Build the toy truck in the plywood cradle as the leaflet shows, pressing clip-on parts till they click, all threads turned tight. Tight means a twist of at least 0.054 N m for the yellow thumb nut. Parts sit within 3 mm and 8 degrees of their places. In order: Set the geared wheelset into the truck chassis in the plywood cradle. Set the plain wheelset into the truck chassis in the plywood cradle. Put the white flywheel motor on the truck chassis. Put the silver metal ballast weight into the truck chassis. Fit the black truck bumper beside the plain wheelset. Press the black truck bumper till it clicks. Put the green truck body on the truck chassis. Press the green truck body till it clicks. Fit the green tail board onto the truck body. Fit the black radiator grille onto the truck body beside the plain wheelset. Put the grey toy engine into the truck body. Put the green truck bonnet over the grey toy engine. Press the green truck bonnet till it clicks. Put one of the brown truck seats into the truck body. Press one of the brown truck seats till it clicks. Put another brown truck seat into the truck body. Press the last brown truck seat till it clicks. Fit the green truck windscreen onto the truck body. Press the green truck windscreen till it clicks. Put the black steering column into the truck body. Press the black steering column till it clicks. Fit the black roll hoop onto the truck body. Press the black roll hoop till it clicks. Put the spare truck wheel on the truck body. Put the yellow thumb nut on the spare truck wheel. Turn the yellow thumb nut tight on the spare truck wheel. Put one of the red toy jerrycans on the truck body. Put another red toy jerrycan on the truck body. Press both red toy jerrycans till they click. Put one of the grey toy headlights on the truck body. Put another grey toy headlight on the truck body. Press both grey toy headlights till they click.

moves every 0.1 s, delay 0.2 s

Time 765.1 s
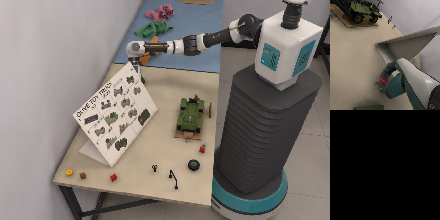C545 R462765567500600499504499400021t515528624i523564625m507564625r490540561l479539555e537713590

R502492500r500501498l500501498
hold
hold
Rr499501499l500501499 B498502500
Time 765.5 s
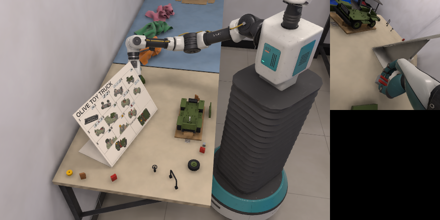C545 R462758567500600499504499400021t515527624i523564625m506564625r491540558l479540552e538711593

B490508500
B480516499
Rr500502499l500501499 B469525498
B461532498
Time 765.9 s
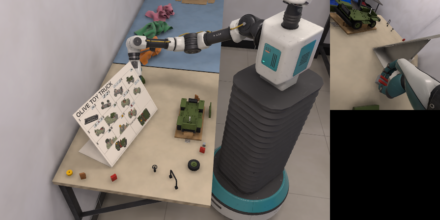C545 R466759567500600499504499400021t515527624i523564625m506564625r490541557l478541551e543711593

B454537498
B451539497
B451539497
B454537498
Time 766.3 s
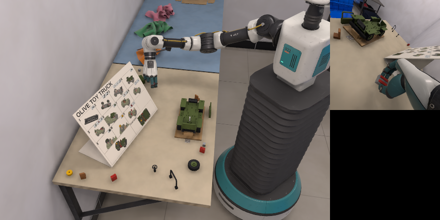C545 R488758566499600499503500400021t515527624i523564625m506564625r490543556l478542551e560711593

B459534498
B466528498
B474521498
B486511499
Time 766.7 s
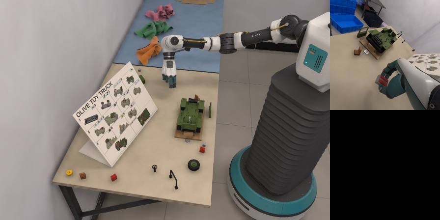C545 R512758565499600499503499400021t515527624i523564625m506564625r490543556l478542551e584711590

hold
hold
hold
hold
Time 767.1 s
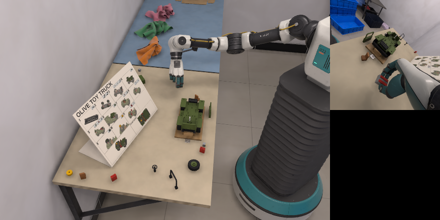C545 R519758565499600499502499400021t515527624i523564625m506564625r490543556l478542551e594711589

hold
hold
hold
hold
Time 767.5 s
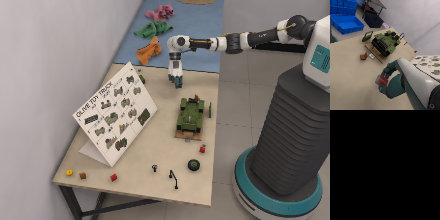C545 R518758564499600499502499400021t515527624i523564625m506564625r490543556l478542551e594711589

hold
hold
R502485500
R502472500
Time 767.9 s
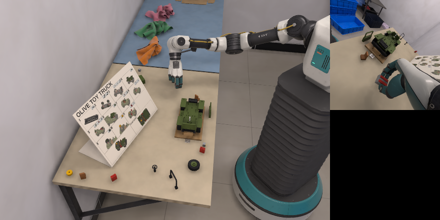C545 R518758564500600499502499400021t515527624i523564625m506564625r490543556l478542551e594711589

R502456499500502500500
R503450496500504500500
R505457491500510500500
R507473486500516500500
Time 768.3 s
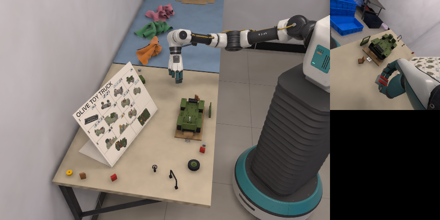C545 R518746564500600499501499400021t515527624i523564625m506564625r490543556l478542551e594708592

R509488483500520500500
R509495482499521500500
R508498483499520500500
R508498483499520500500
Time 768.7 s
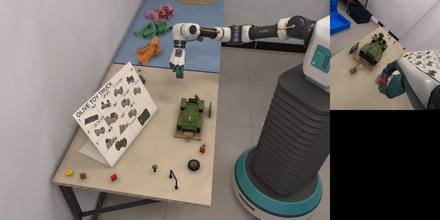C545 R521737558499600500475500403021t515527624i523564625m506564625r490543556l478542551e599704603

R508498482500520500500
R508498481500521500500
R508498482500520501500
R508499482499520501500
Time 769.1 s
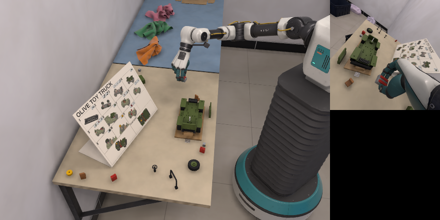C545 R523737552500600500452500412021t515527624i523564625m506564625r490543556l478542551e603704607

R508499482499520500500
R508498482500520500500
R507498482500520500500
R507498482500521500500
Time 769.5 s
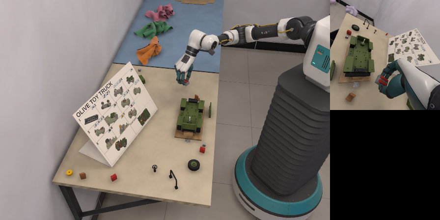C545 R525737544499600499429499429021t515527624i523564625m506564625r490543556l478542551e606708607

R508499482500521500500
R508498482501520500500
R508498482501520500500
R507498482501520500500
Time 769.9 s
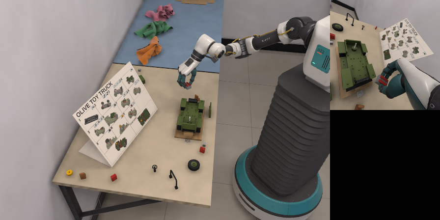C545 R528737537499600499412499453021t515527624i523564625m506564625r490543556l478542551e607722595

R507499482501520500500
R507499482501520500500
R508499482501520500500t500513497
R509499482501520500500
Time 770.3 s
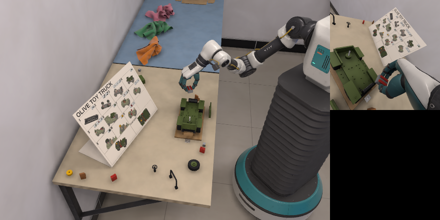C545 R530737529499600500402499483021t515527624i523564625m506564625r490543556l478542551e610737566

R508500483501520500500
R507504484501519500500
R506519488501513500500
R503533494501506500500
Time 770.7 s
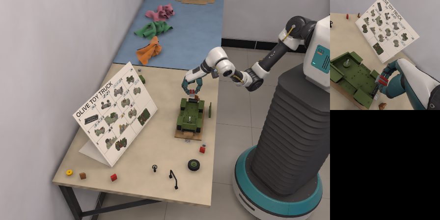C545 R533737523499600500400499508021t515527624i523564625m506564625r490543556l478542551e613740549

R502536499
R501526500
R502513499
hold
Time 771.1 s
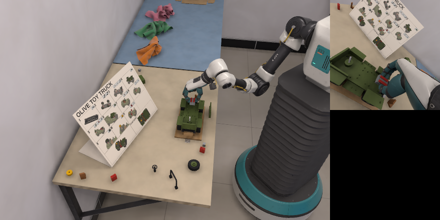C545 R533749521499600501401499517021t515527624i523564625m506564625r490543556l478542551e620743543

hold
R501498500
hold
hold
R501499500500502500500
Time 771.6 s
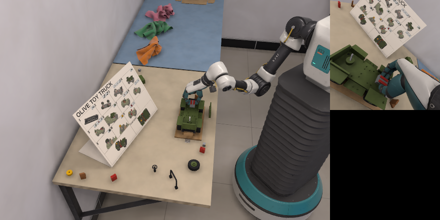C545 R533752521499600501401499516021t515527624i523564625m506564625r490543556l478542551e622744543

R500499500500502499500
R500499499500502499500
R500499500500502499500
R501503499
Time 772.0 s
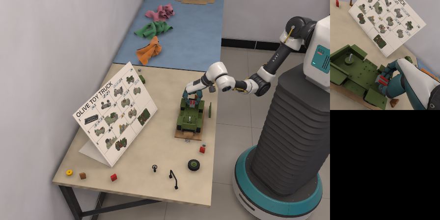C545 R533752521500600501402500518021t515527624i523564625m506564625r490543556l478542551e621744543

R501506500
hold
hold
hold
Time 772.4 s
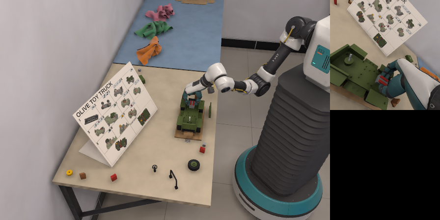C545 R533754521501600501402501520021t515527624i523564625m506564625r490543556l478542551e621744543

Rt501511497i499496499m500495498
Rt500504499i500499499m500498499
Rt500499500i500501500m500501500
Rt500497500i500503500m500503500
Rt500496500i500504500m500504500
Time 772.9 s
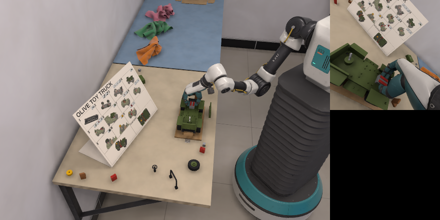C545 R533754521501600501402500520023t515526624i523564625m506564625r490543556l478542551e622744543

Rm500504500
Rt500499500
R501499499m500504501
hold
Rm500504501
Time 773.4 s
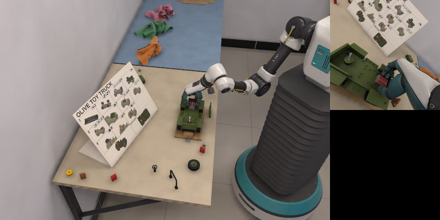C545 R533754521500600501402500520030t515523624i523568625m506567624r490543556l478542551e622744543

Rm500504501
Rm500505501
hold
Rm500505502
R501495500
R501488500m500505502
R500481500m500504501
R501479500i500501500r500499502l500499502
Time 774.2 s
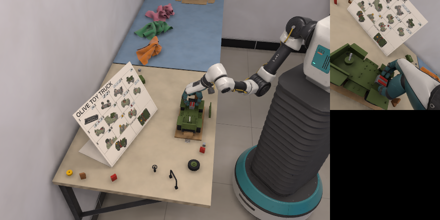C545 R533753521500600501402500520032t515523624i523568625m506570626r490543556l478542551e622744543

R501483500m500499499r500499504l500499503
Ri500501501r500497505l501498506
Rr500499506l500499504
Ri500501500r500500504l500500503
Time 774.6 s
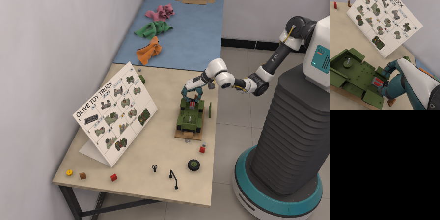C545 R533747521500600501402500520033t515523624i523569625m506571626r490542559l478541553e619742542

Rr500501503l500500502
R502496500500501500500t500494500i500507500m501505500r500500502
R501487504500502500500t500483500i500518500m501517500
R498479511500504500500t500483500i500517500m500517500r500499501l501500501
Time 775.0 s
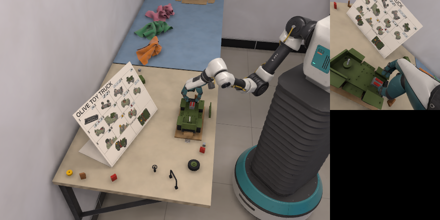C545 R533747521501600501402501520036t515522624i524572625m506572625r490541565l478540558e618742541

R492481527500510500500i500511500r500499501
R488489542500516500500
R485495552500520500500l500499501
R485498554500521500500
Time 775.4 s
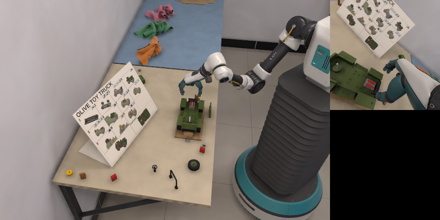C545 R531741528501600501404501529068t515505624i524589625m506589625r490540566l479540559e614740544

R485498554500521501500
R485498553500520501500
R486498552500520500500
R487501548500518500500
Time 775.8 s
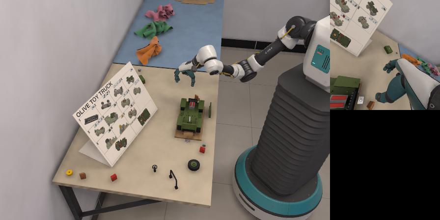C545 R524741553500600500419501558070t515504624i524589626m506589625r490540566l479539560e607734567

R492511532501513500500
R497518515
R501515503
R501504500500500501500
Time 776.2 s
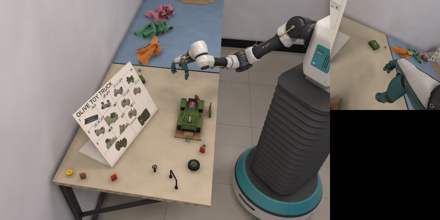C545 R520744567501600500431501572070t515504624i524589626m506589625r490540566l479539560e605730576

R501499499
hold
hold
B500498502
B500490509
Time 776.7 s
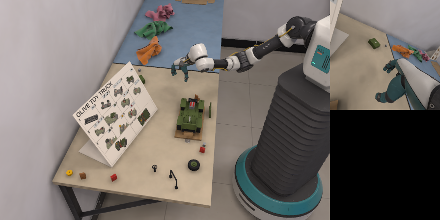C545 R520747567501600500431500572070t515504624i524589626m506589625r490540566l479539560e606731577

B501479519
B502469529
B503461537
B503455542
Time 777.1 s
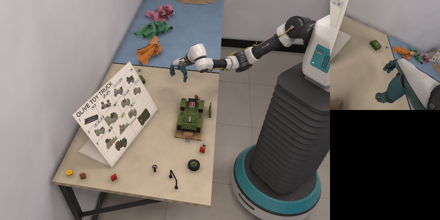C545 R517746566500600500429500571070t515504624i524589626m506589625r490540566l479539560e602731578

B503451545
B503452545
B504454544
B503460539
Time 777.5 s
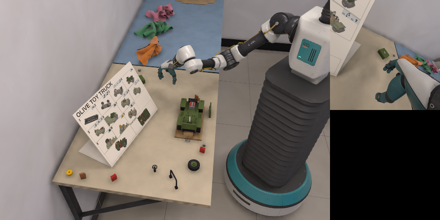C545 R501747561501600500421501562070t515504624i524589626m506589625r490540566l479539560e585731582

B502467531
B501476522
B501487512
hold
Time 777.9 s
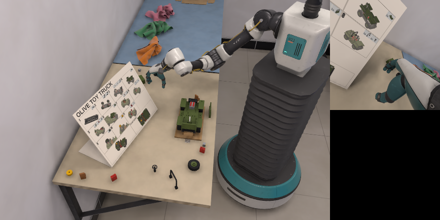C545 R486747552501600500414501552070t515504624i524589626m506589625r490540566l479539560e566731583

hold
hold
hold
hold
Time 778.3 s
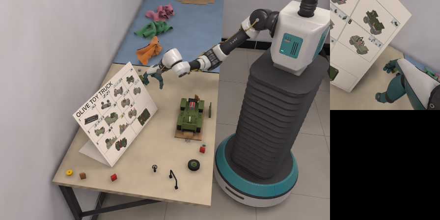C545 R485746550500600500414500551070t515504624i524589626m506589625r490540566l479539560e565731583

hold
hold
hold
R502486500
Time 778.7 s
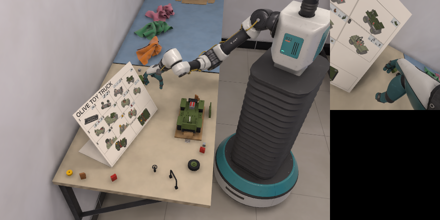C545 R485747551501600500414501551070t515504624i524589626m506589625r490540566l479539560e565731584

R501474501
R498459504500501500500
R495453508500504500500
R488460521500510500500
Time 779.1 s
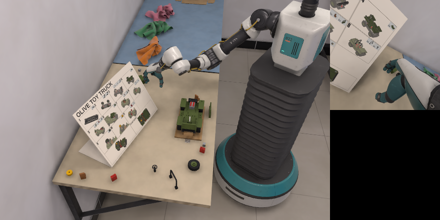C545 R485741551500600500414500551070t515504624i524589626m506589625r490540566l479539560e561728583

R481473534500515500500
R476487542500518500500
R474494544500519500500
R474497544500519501500
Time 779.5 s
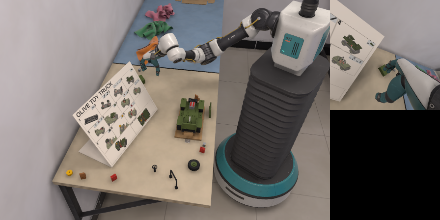C545 R480728559501600500421501561070t515504624i524589626m506589625r490540566l479539560e555721585

R474498544501519501500
R474501544501519501500
R475508542500518501500
R481524533500515501500
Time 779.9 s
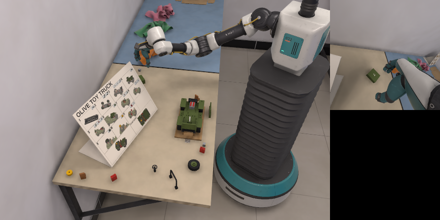C545 R468727579501600500442501582070t515504624i524589626m506589625r490540566l479539560e549712589

R489540521501510501500
R496550508
R500550502
R502542500
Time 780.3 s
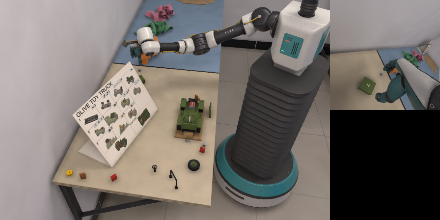C545 R461739592500600500458500591070t515504624i524589626m506589625r490540566l479539560e549712587

R503530500
R502515500
R502504500
hold
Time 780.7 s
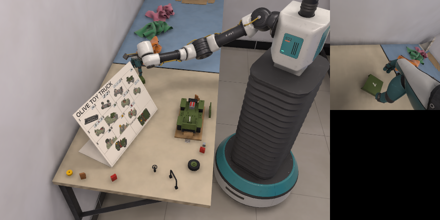C545 R461755592500600500458500591070t515504624i524589626m506589625r490540566l479539560e551716586

hold
R502498500
R502499500
R501505498
R501512497
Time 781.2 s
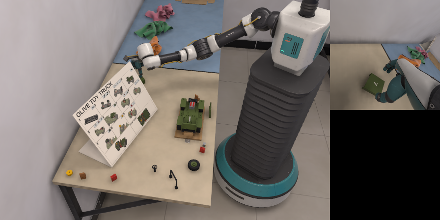C545 R461756592500600500458500591070t515504624i524589626m506589625r490540566l479539560e552716586

R501518495
R501520496
R502517497
R502513499
